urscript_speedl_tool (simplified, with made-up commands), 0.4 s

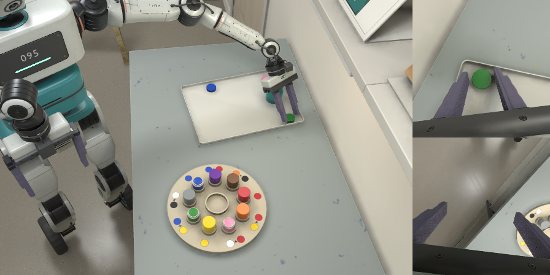R -352 809 539, 0 100 0, 79 0 62, 128. L 316 1095 999, 35 82 -46, -79 0 -61, 48. Camera 1123, 0 78 63, 100 -1 0

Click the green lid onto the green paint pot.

right: speedl(in_tool([0.000, 0.000, 0.000, 0.00, 0.00, 0.00]), a=5)
right: rq_move(0)
left: speedl(in_tool([-0.004, 0.000, 0.006, 0.01, 0.00, -0.02]), a=5)
left: rq_move(189)
